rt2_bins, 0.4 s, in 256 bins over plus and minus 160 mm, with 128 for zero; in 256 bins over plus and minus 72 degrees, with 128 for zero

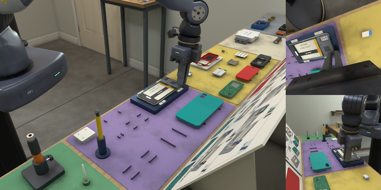R 557 249 38, -4 -14 -99, 32 94 -15, 11. Base. Camera 713 -456 449, -33 77 -55, 92 38 -1

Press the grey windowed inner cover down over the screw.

0 128 128 128 128 128 128 232 128 128 128
